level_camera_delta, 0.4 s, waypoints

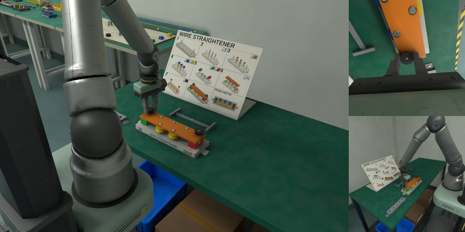R -86 555 915, 0 100 0, -75 0 -66, 29. Base. Camera 627, 1 54 84, 100 -1 0

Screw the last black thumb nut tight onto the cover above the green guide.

R500500500500567500471
